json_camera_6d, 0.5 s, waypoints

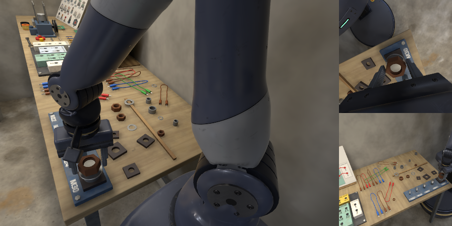R -200 129 463, -15 79 60, -89 16 -44, 58. Base. Camera 483, 15 -79 -59
{"arm": {"position": [-0.200, 0.129, 0.463], "rotation": [0.439, 0.595, -0.673, -0.885, 0.157, -0.438], "gripper": 0.058}, "base": [0.000, 0.000, 0.000]}

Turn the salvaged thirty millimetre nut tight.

{"arm": {"position": [-0.201, 0.128, 0.463], "rotation": [0.441, 0.594, -0.673, -0.884, 0.158, -0.440], "gripper": 0.013}, "base": [0.000, 0.000, 0.000]}
